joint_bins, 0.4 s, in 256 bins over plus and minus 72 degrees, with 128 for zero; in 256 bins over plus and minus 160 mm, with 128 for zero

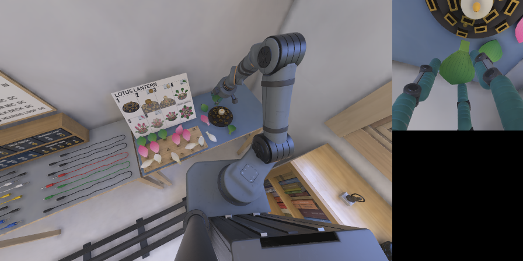R joints 49 -60 31 118 26 8 -96, 606 -13 100, 40 14 -91, -90 22 -37, 54. Torso joints 691. Base. Head -4 61. Camera 6 164 759, 48 -3 -88, -7 -100 0

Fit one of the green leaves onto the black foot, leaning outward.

153 100 146 108 143 124 117 84 128 128 128 128 128 128
